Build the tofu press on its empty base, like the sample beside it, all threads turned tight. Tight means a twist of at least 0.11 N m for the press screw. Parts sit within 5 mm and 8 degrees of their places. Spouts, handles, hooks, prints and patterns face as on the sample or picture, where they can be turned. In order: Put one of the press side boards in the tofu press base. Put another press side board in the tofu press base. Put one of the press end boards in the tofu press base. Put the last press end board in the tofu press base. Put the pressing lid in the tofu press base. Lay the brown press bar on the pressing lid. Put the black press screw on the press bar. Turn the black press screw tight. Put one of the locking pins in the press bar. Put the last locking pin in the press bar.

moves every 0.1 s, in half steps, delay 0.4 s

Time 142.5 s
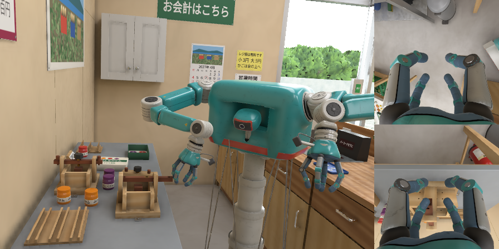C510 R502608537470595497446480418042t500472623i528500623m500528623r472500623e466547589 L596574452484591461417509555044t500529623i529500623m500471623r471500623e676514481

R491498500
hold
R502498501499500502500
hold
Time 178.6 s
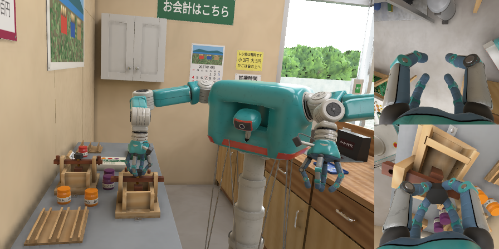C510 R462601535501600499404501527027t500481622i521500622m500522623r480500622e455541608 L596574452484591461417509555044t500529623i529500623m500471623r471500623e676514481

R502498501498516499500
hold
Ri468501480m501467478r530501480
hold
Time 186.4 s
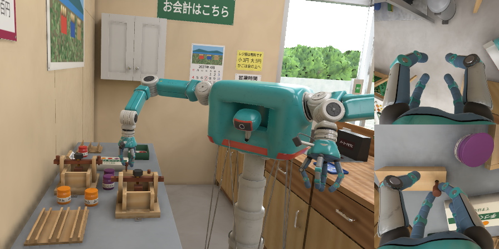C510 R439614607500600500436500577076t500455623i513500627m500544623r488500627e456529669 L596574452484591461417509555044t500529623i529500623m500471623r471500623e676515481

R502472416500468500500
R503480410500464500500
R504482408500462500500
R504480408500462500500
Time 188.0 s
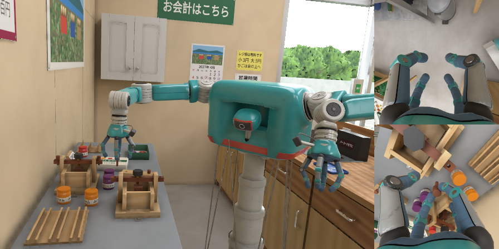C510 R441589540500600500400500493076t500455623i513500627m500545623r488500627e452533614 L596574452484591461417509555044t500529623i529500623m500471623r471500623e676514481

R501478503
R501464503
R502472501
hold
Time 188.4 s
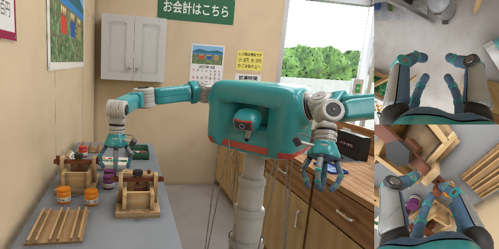C510 R441595532500600501401501483076t500455623i513500627m500545623r488500627e456537603 L596574452484591461417509555044t500529623i529500623m500471623r471500623e676514481

hold
hold
R499514502497500496500
R497528501496500494500
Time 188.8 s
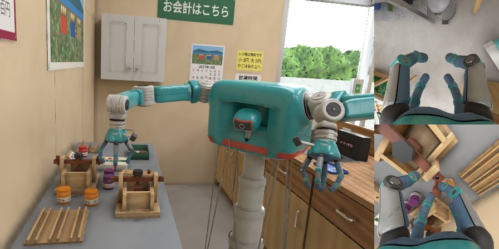C510 R441591532500600500401500483076t500455623i513500627m500545623r488500627e456535603 L596574452484591461417509555044t500529623i529500623m500471623r471500623e676514481

R497526501498500495500
R500514500
R502508501
R501508503
hold
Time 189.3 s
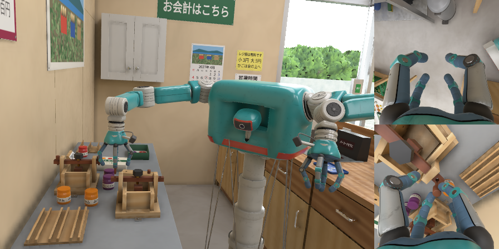C510 R441594532502600499401502483076t500455623i513500627m500545623r488500627e456537603 L596574452484591461417509555044t500529623i529500623m500471623r471500623e676514481

hold
hold
R504506502
R506516501
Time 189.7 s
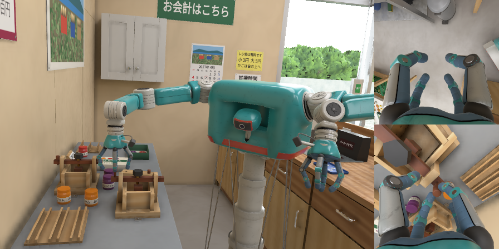C510 R441597532503600499401503483076t500455623i513500627m500545623r488500627e456539603 L596574452484591461417509555044t500529623i529500623m500471623r471500623e676514481

R504520500e503508499
R502518501e502504496
R502508501498500499500
hold
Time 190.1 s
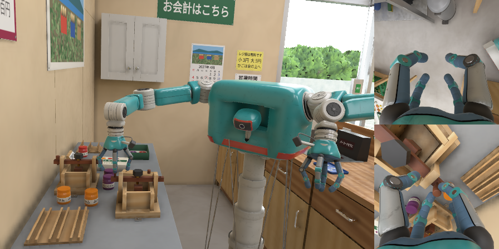C510 R441599532503600499401503483076t500455623i513500627m500545623r488500627e456539603 L596574452484591461417509555044t500529623i529500623m500471623r471500623e676514481

hold
hold
Ri507500500r494500500
Ri506500500
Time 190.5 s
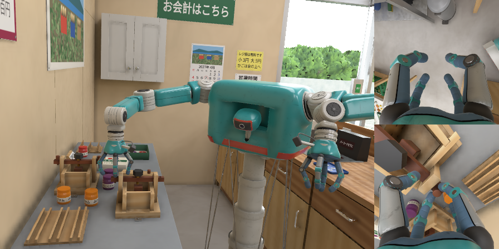C510 R441602532504600498401503483076t500455623i513500627m500545623r488500627e456540603 L596574452484591461417509555044t500529623i529500623m500471623r471500623e676514481

Ri506500500r494500500
Ri506500500r494500500
Ri506500500r494500500
Ri506500499r494500499
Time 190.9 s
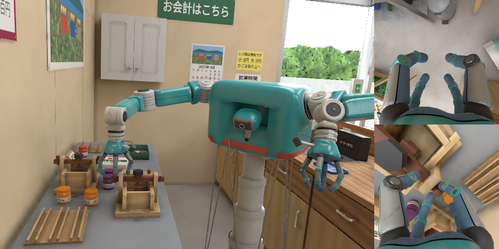C510 R441602532504600498401503483076t500455623i515500627m500545623r487500626e456540603 L596574452484591461417509555044t500529623i529500623m500471623r471500623e676514481

Ri506500499r494500499
Ri506500499r494500499
Ri506500499r494500499
Ri506500499r494500499
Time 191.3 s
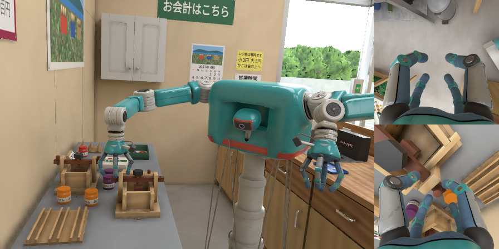C510 R441602532504600498401503483076t500455623i522500627m500545623r480500626e456540603 L596574452484591461417509555044t500529623i529500623m500471623r471500623e676514481

Ri506500498r494500499
Ri506500498r493500499
Rt500504500i492500498m500496500r507500499
R502492501t500512500i493500499m500488500r507500499
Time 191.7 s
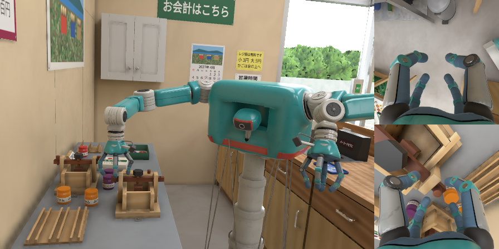C510 R441602532504600498401503483076t500455623i529500625m500545623r473500625e456540603 L596574452484591461417509555044t500529623i529500623m500471623r471500623e676514481

R502484501t500512499m500488500
R501468503t500512500i495500500m500488500r504500500
R502452505t500512500m500488500
R506438514496498503500t500502500i496500499m500497500r504500499
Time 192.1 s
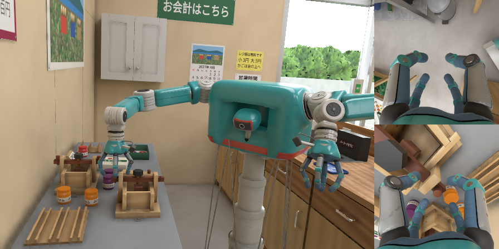C510 R441602532504600498401503483072t500458623i530500623m500543623r471500624e456540603 L596574452484591461417509555044t500529623i529500623m500471623r471500623e676514481

R511432528494494508500t500509496i484500493m500485495r515500493
R518446549488490514500t500504500i499500500m500495500r500500499
R524468568487488518500t500509497i491500496m500489496r509500496
R528498581486484520500t500499502i507500503m500502502r493500503e479488608
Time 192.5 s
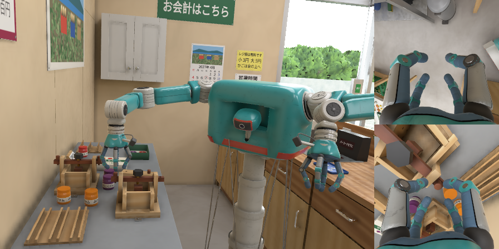C510 R442594533503600498402503483041t500473623i524500623m500528623r477500624e456538604 L596574452484591461417509555044t500529623i529500623m500471623r471500623e676514481

R534522589487482521500t500502499i497500499m500495498r503500499e487490610
R538536593490482520500t500497502i507500503m500504503r493500503
R536538592495482515500m500503502
R536538592499482511500
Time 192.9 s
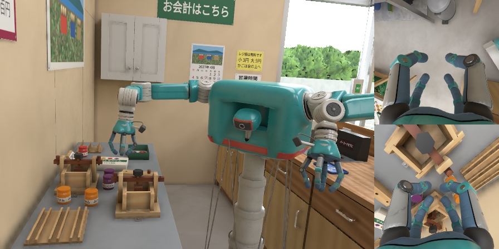C510 R445585544492599489404490476025t500480621i515500620m500519621r485500620e450532619 L596574452484591461417509555044t500529623i529500623m500471623r471500623e676514481

R535538591505482507500
R533538590511482501500
R533538590515482496500
R531538590518482491500
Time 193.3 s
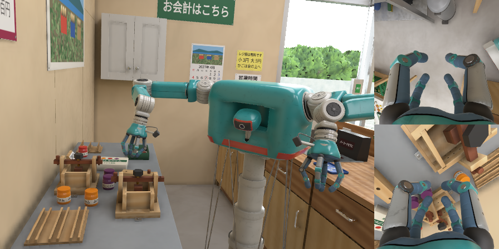C510 R452593564481596481410475464031t500477623i521500623m500522623r479500623e449531642 L596574452484591461417509555044t500529623i529500623m500471623r471500623e676514481

R529538589518482487500
R527534581517484484500
R524530573515484483500
R519522556512488486500
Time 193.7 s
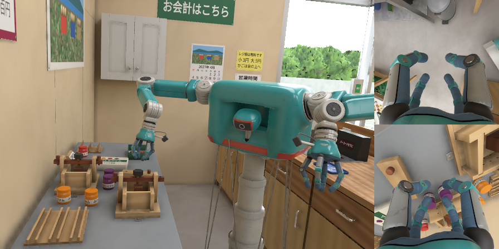C510 R459602584483598487416478450032t500477623i522500623m500522623r478500623e452529657 L596574452484591461417509555044t500529623i529500623m500471623r471500623e676514481

R513516540508492488500
R507508521
hold
R499498502501500498500
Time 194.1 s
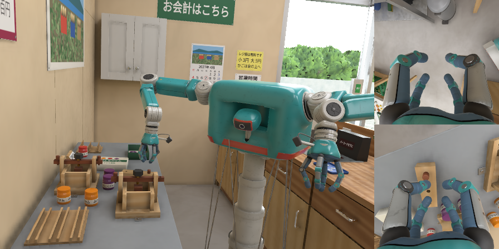C510 R465609601495600497421494439032t500477623i522500623m500522623r478500623e455526667 L596574452484591461417509555044t500529623i529500623m500471623r471500623e676514481

hold
hold
R500512500
R500528500501500503500
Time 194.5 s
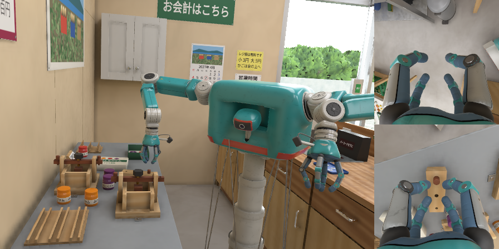C510 R466611605499600499423499437032t500477623i522500623m500522623r478500623e456525669 L596574452484591461417509555044t500529623i529500623m500471623r471500623e676514481

R500540500
R499542502e494522490
R499536502
R500524500
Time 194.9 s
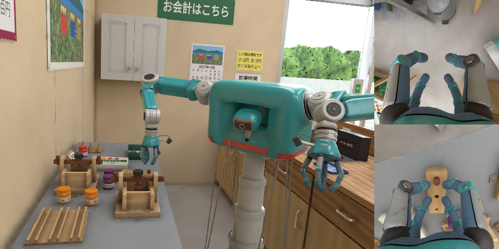C510 R466613605500600500423500437032t500477623i522500623m500522623r478500623e456526669 L597574452484591461417509555044t500529623i529500623m500471623r471500623e676514481

R502512501
R502502501
hold
hold
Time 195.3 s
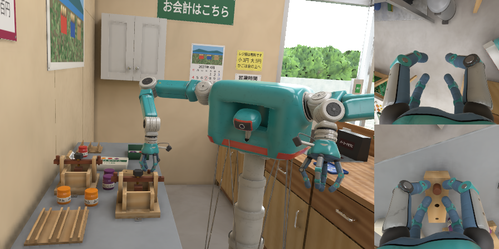C510 R465622605499600500423499437032t500477623i522500623m500522623r478500623e455531666 L597574452484591461417509555044t500529623i529500623m500471623r471500623e676514481

Rt500484501i494500501m500508501r506500501
Rm500509501
Rt500484500i494500501m500509500r506500501
Rt500490499i494500500m500509500r506500500
Ri494500500m500509500r506500500
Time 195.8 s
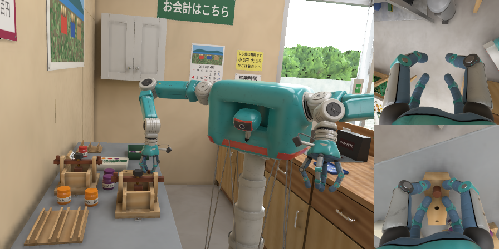C510 R466623605499600500423499437033t500477623i522500623m500523623r478500623e455532666 L597574452484591461417509555044t500529623i529500623m500471623r471500623e676514481

Ri493500500m500510500r507500500
Ri492500499m500510500r508500499
Ri492500498m500507499r508500498
Ri490500496r510500496
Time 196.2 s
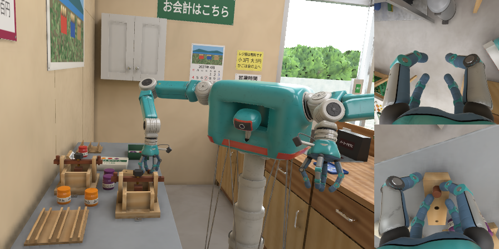C510 R466623605499600500423499437063t500457624i515500625m500534624r485500624e455532666 L596574452484591461417509555044t500529623i529500623m500471623r471500623e676514481

Ri490500496r511500496
hold
Ri490500496r510500496
R500496500
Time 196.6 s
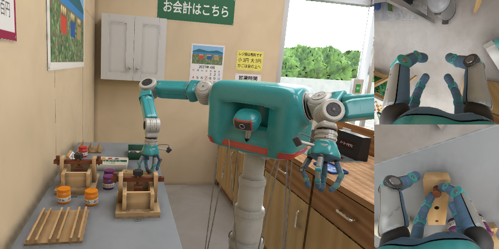C510 R466623605499600500423499437074t500456623i513500626m500543624r487500626e455532666 L597574452484591461417509555044t500529623i529500623m500471623r471500623e676514481

R500484500
R500466500
R500446500
R501428498
R504416493
R507414481500504500500
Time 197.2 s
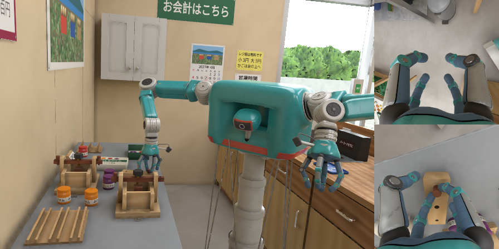C510 R465622605499600500423499437075t500456623i513500626m500545623r488500626e455531666 L596574452484591461417509555044t500529623i529500623m500471623r471500623e676514481

R514430458498510499500
R520448434498516499500
R524464416501520498500
R527472406500522500500e470534404
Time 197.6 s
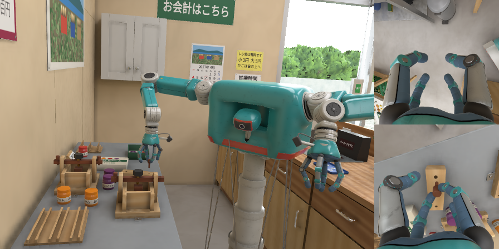C510 R466607604499600500423499437075t500456623i513500626m500545623r488500626e456523669 L596574452484591461417509555044t500529623i529500623m500471623r471500623e676514481

R529476403500522500500e475526393
R531476404500522500500
R531476404498522499500
R528474404498522499500
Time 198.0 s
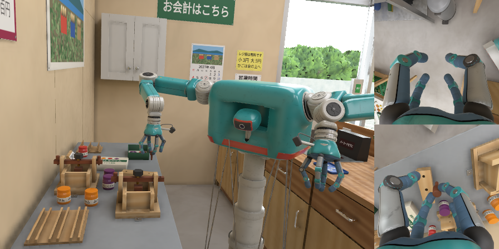C510 R470596591499600500416499445075t500456623i513500626m500545623r488500626e452525659 L596574452484591461417509555044t500529623i529500623m500471623r471500623e676514481

R528476404500522500500
R530478405500522500500
R531494408498522499500
R527512415498520499500
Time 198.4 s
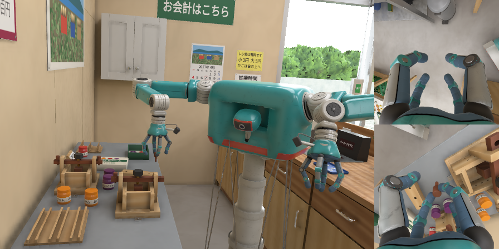C510 R476591570499600500408499460075t500456623i513500626m500545623r488500626e448530636 L596574452484591461417509555044t500529623i529500623m500471623r471500623e676515481

R519534440499514502500
R510548467499508502500
R504530488
R501500498
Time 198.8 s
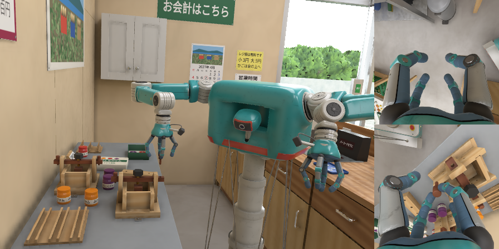C510 R482588549500600500403500476075t500456623i513500626m500545623r488500626e451533614 L597574452484591461417509555044t500529623i529500623m500471623r471500623e676515481

R502474501
R502464501
R502474501
R501490503
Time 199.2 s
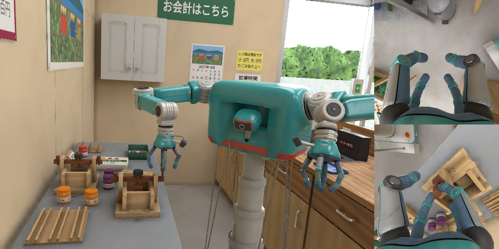C510 R485595540500600501401500483075t500456623i513500626m500545623r488500626e455538605 L596574452484591461417509555044t500529623i529500623m500471623r471500623e676515481

hold
hold
R493506501
R484514501
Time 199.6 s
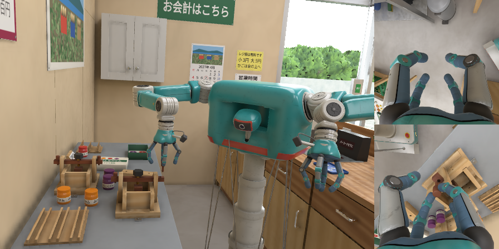C510 R485590539499600500401499483075t500456623i513500626m500545623r488500626e455535605 L597574452484591461417509555044t500529623i529500623m500471623r471500623e676515481

R488518501
R496518500
R500510500
hold
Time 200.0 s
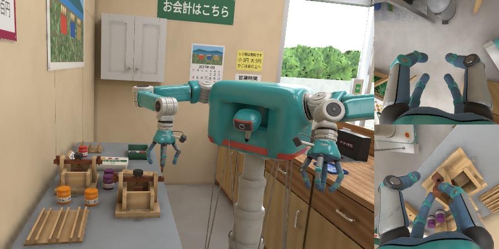C510 R484591539499600500401499483075t500456623i513500626m500545623r488500626e455536606 L597574452484591461417509555044t500529623i529500623m500471623r471500623e676515481

hold
R502500501
R502504501
R502506501
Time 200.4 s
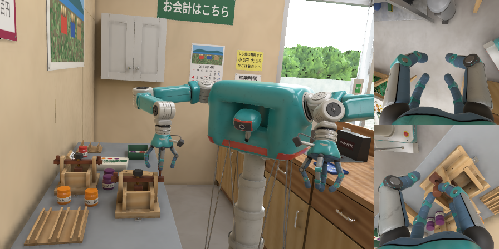C510 R482595539500600500401500483075t500456623i513500626m500545623r488500626e455538606 L596574452484591461417509555044t500529623i529500623m500471623r471500623e676515481

R502504501
R501506503
R501508503e500496500
Re500496500
hold
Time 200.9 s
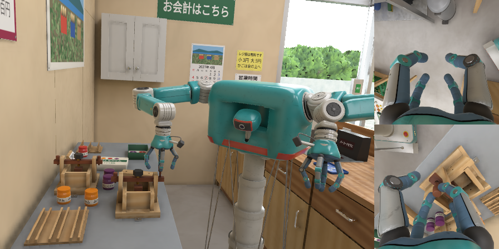C510 R483596539500600500401500483075t500456623i513500626m500545623r488500626e455538606 L596574452484591461417509555044t500529623i529500623m500471623r471500623e676515481

hold
hold
R502508501499500497500
R504516502500500496500
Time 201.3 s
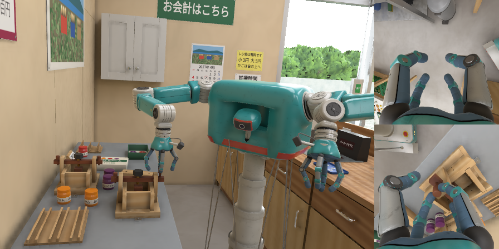C510 R483598539499600500401499483075t500456623i513500626m500545623r488500626e455538606 L596574452484591461417509555044t500529623i529500623m500471623r471500623e676514481

R504520502500500496500
R502518501
hold
hold
hold
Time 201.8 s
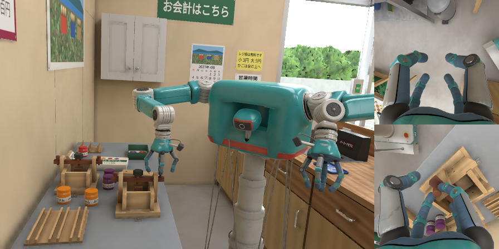C510 R483600539501600500401501483075t500456623i513500626m500545623r488500626e455540606 L596574452484591461417509555044t500529623i529500623m500471623r471500623e676514481

Ri506500500r494500500
Ri507500500
Rr494500500
R502498501i506500500r494500500
Ri506500499r494500499
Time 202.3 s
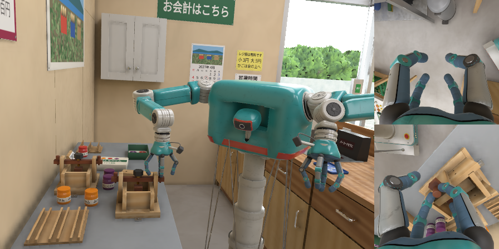C510 R483602539502600500401502483075t500456623i513500626m500545623r488500626e455541606 L596574452484591461417509555044t500529623i529500623m500471623r471500623e676514481

Ri506500499r494500499
Ri506500499r494500499
Ri506500499r494500499
Ri506500499r494500499
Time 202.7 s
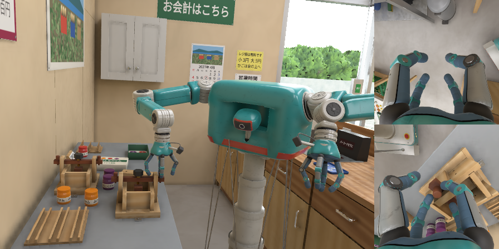C510 R483602539502600500401502483075t500456623i519500626m500545623r482500626e455541606 L596574452484591461417509555044t500529623i529500623m500471623r471500623e676514481

Ri507500499r493500499
Ri508500500r492500500
Ri509500500r491500500
Ri510500500r490500500
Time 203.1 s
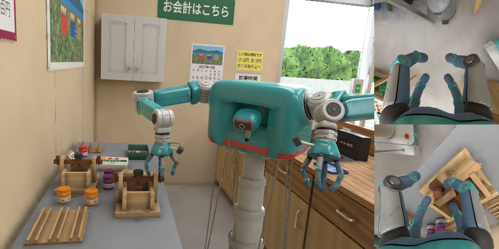C510 R483602539502600500401502483075t500456623i526500625m500545623r475500624e455541606 L596574452484591461417509555044t500529623i529500623m500471623r471500623e676514481

R500492500i509500499r490500499
R500484500i508500499r491500499
R501468503
R501454503r497500500
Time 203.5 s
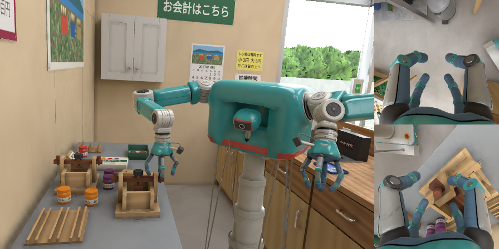C510 R483602539502600500401502483075t500456623i534500624m500545623r467500624e455541606 L596574452484591461417509555044t500529623i529500623m500471623r471500623e676514481

R503436504496500503500
R507424508490500506500
R509424513482500509500
R509436518476500512500
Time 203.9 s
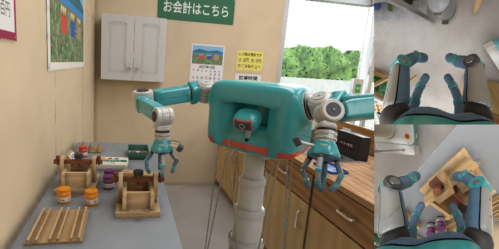C510 R483599539502600500401502483075t500456623i544500623m500545623r456500623e455540607 L596574452484591461417509555044t500529623i529500623m500471623r471500623e676514481

R508448520475500514500
R509456518478500513500
R509468513482500509500
R506480510486500506500
